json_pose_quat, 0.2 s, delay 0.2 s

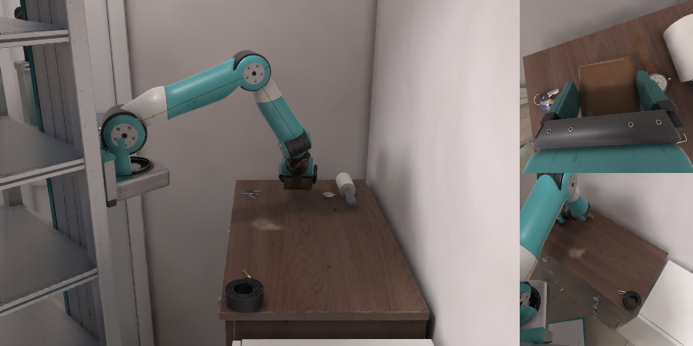R 776 -205 69, 60 46 -66, 61 -79 0, 89. Camera -468 -1294 683, 66 67 -34, 71 -70 -1
{"arm": {"position": [0.776, -0.205, 0.069], "rotation": [0.133, -0.861, -0.295, -0.392], "gripper": 0.089}}

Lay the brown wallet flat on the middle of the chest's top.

{"arm": {"position": [0.715, -0.281, 0.075], "rotation": [0.068, -0.898, -0.158, -0.406], "gripper": 0.083}}
